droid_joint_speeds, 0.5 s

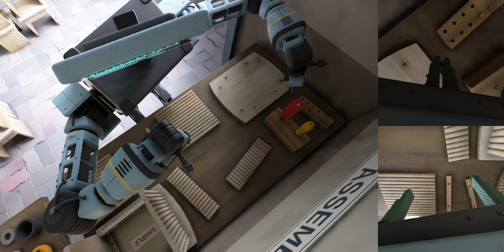R joints 143 42 -86 123 -69 96 -98, 403 -156 200, 0 0 -100, 0 -100 0, 110. L joints 138 61 -105 96 78 -77 64, 602 411 106, 32 15 -94, 46 -89 1, 6. Torso joints 301. Base. Camera 556 -206 880, -26 22 -94, 77 64 -6

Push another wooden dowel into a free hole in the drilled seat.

[0.00, 0.00, 0.00, 0.00, 0.00, 0.00, 0.00, 0.00, -0.07, 0.22, -0.04, 0.43, -0.18, -0.01, 0.37, 1.00, 0.001, 0.000, 0.000, 0.000]
